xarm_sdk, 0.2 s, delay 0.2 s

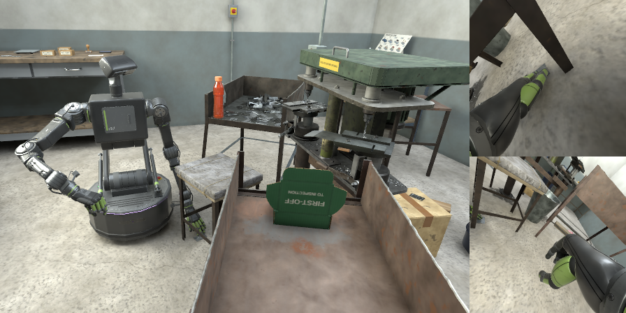R 561 -120 456, 7 20 -98, 34 92 21, 17, tips 14 24 124, 15 69 125, 6 44 74, -10 40 66, -21 39 60. L 201 347 0, -6 -2 -100, -94 -34 6, 30, tips 55 -104 75, 27 -144 97, 5 -153 102, -18 -145 97, -39 -123 85. Base. Camera 1811 61 1253, -86 30 -41, 32 95 2
right.set_servo_cartesian([560.7, -120.0, 456.0, 167.9, -0.1, 159.4])
right.set_gripper_position(152)
right.move_thumb(14.4, 24.2, 123.8)
right.move_index(14.8, 68.8, 125.1)
right.move_middle(6.4, 44.0, 73.8)
right.move_ring(-10.2, 40.4, 65.8)
right.move_little(-21.2, 39.3, 59.5)
left.set_servo_cartesian([200.6, 347.1, 0.3, 176.3, 0.0, -70.0])
left.set_gripper_position(265)
left.move_thumb(55.3, -103.6, 74.5)
left.move_index(26.5, -143.8, 96.9)
left.move_middle(4.6, -153.3, 101.8)
left.move_ring(-18.0, -144.6, 97.1)
left.move_little(-39.5, -122.6, 84.6)
base.move(0.0, 0.0, 0.0)

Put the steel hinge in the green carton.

right.set_servo_cartesian([560.7, -119.8, 455.9, 167.9, -0.1, 159.4])
right.move_thumb(14.6, 24.4, 123.8)
right.move_index(14.6, 68.8, 125.1)
right.move_middle(6.4, 44.3, 73.0)
right.move_ring(-10.2, 40.3, 65.8)
right.move_little(-21.6, 39.4, 59.7)
left.set_servo_cartesian([170.5, 339.6, 7.0, 169.5, -0.1, -69.6])
left.set_gripper_position(133)
left.move_index(26.5, -144.2, 96.5)
left.move_middle(4.4, -144.9, 110.1)
left.move_ring(-18.0, -144.6, 97.0)
base.move(-0.1, -0.1, 0.0)
